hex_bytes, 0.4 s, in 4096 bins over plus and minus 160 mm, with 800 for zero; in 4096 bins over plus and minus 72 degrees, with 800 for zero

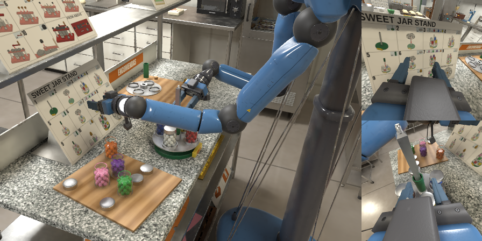R 31 607 1174, -54 49 -69, -79 0 61, 50. L -286 573 1120, -73 26 64, 66 1 75, 61. Base. Camera 1623, 2 50 87, 100 -4 0

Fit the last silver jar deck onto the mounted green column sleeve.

747ADA64069C7D68D256C8008008008008008005A0800800800
